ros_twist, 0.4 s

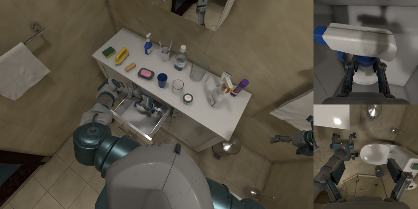R 364 -421 1171, 0 0 -100, 0 -100 0, 96. L 424 261 706, 18 -2 -98, -97 16 -18, 30. Camera 41 25 1821, 37 18 -91, 44 -90 0

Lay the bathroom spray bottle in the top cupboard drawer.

right_twist: {linear: {x: 0.000, y: -0.003, z: -0.001}, angular: {x: 0.00, y: 0.00, z: 0.00}}
right_gripper: {position: 0.096}
left_twist: {linear: {x: 0.029, y: -0.010, z: -0.137}, angular: {x: 0.00, y: 0.01, z: 0.02}}
left_gripper: {position: 0.000}
